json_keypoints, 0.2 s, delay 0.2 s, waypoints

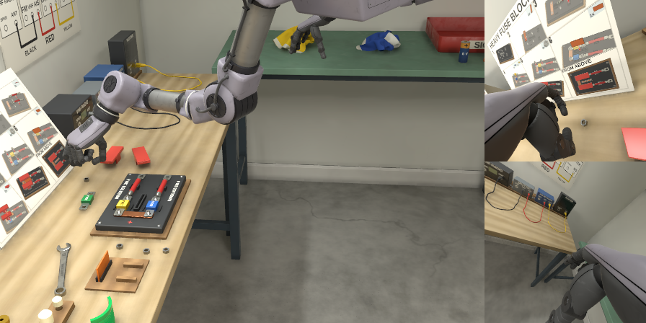R 408 -474 166, 0 0 -100, 100 0 0, 96, tips 15 -12 123, 26 105 124, 5 106 125, -16 106 122, -40 102 103. L 537 340 50, 0 0 -100, -47 -88 0, 11, tips 16 -28 109, 22 -64 110, 5 -43 75, -11 -40 66, -27 -38 60. Base. Camera -572 1074 704, 57 -69 -46, -78 -62 -3
{"right": {"points": [408.3, -474.0, 286.3, 350.5, -474.2, 166.2, 466.5, -474.2, 166.4], "thumb": [15.0, -12.1, 123.1], "index": [25.9, 105.4, 124.4], "middle": [5.0, 106.3, 125.3], "ring": [-16.1, 106.2, 121.7], "little": [-39.7, 102.0, 103.2]}, "left": {"points": [537.1, 340.3, 170.4, 530.2, 326.8, 50.4, 544.6, 353.9, 50.4], "thumb": [15.6, -28.2, 108.9], "index": [22.5, -64.3, 109.8], "middle": [5.0, -43.4, 74.6], "ring": [-11.3, -40.1, 66.5], "little": [-27.1, -37.9, 59.8]}, "base": [0.0, 0.0, 0.000]}

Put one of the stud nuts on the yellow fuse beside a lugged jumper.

{"right": {"points": [407.7, -474.5, 286.5, 349.7, -474.4, 166.5, 465.7, -474.5, 166.5]}, "left": {"points": [560.1, 338.6, 145.8, 553.4, 324.8, 25.8, 567.2, 352.5, 25.8], "thumb": [15.6, -27.4, 108.6], "index": [22.4, -64.7, 109.3], "middle": [5.0, -43.1, 74.7], "ring": [-11.3, -39.3, 66.2], "little": [-27.1, -37.9, 60.0]}, "base": [0.1, 0.1, 0.000]}
